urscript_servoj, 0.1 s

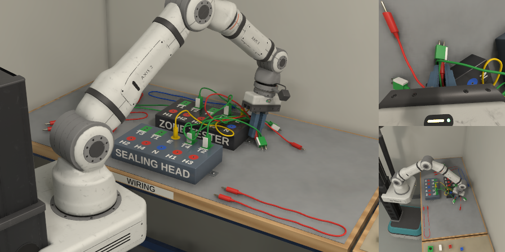R joints 4 46 82 0 65 -83, 639 -41 27, -22 2 -97, -95 20 22, 12. Torso joints 481. Base. Camera -632 -1001 805, 65 63 -43, 70 -71 2
servoj([0.0727, 0.8038, 1.4258, 0.0035, 1.1380, -1.4425])
rq_move(227)
set_torso([0.481])
set_base([0.000, 0.000, 0.0000])

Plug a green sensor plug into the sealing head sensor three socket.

servoj([0.0716, 0.8024, 1.4283, 0.0005, 1.1330, -1.4442])
rq_move(255)
